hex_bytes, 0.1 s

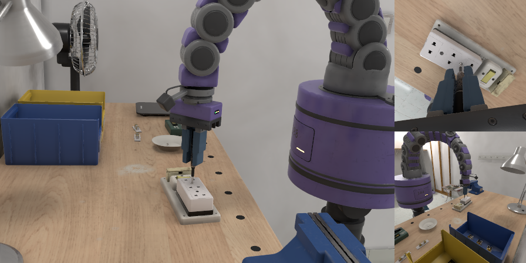R 11 329 884, 0 100 0, -85 0 52, 14. Base. Camera 443, 2 29 96, 100 -6 0

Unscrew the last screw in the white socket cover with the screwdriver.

8037F88007FA7FA53DF4A800800800
